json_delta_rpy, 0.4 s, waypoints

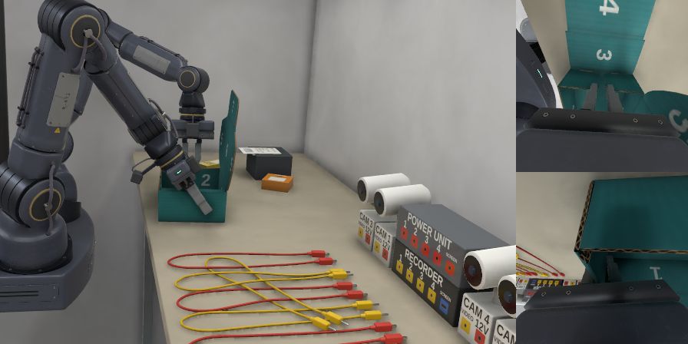R 426 -100 36, 59 -15 -79, 9 99 -12, 18. L 417 123 73, -1 -19 -98, 100 -8 1, 18. Base. Camera 234 -1405 466, 22 94 -25, 97 -21 7

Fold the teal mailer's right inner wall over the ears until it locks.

{"right": {"position": {"x": 0.0, "y": -1.5, "z": -6.4}, "rotation": {"roll": -1.1, "pitch": 0.2, "yaw": -0.4}, "grip": 0.13}, "left": {"position": {"x": -0.7, "y": 1.1, "z": -7.5}, "rotation": {"roll": 0.4, "pitch": 0.5, "yaw": 0.0}, "grip": 0.18}, "base": {"forward": 0.0, "left": -0.1, "turn_left": 0.0}}
